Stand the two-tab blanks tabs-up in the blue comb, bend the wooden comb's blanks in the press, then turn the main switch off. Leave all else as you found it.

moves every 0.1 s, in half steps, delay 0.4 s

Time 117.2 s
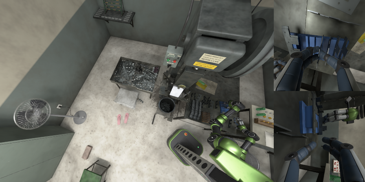C570 R805853260491525596495403525016t500483645i512516646m488516647e751827146 L786850303512598484519513597000t500506644i512494646m488494646e707809243

hold
hold
L500496500500498500500
L504496500498490502500
L504500500498488502500
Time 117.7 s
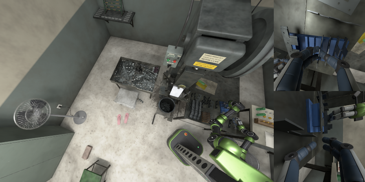C570 R805857260492529595498404529016t500483645i512516646m488516647e751827147 L785850302512598485519513597000t500506644i512494646m488493646e707809243

L502504498
L500510498
L498512498
L498512498
L498512498
L500512498
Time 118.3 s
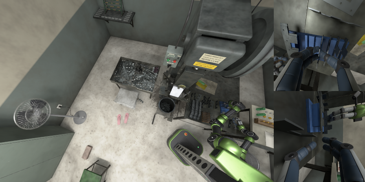C570 R805857260492529595498404529016t500483645i512516646m488516647e751827147 L786851303512598484514514598000t500506644i512494646m488493646e708808243

hold
L498504500
hold
hold
L498500498
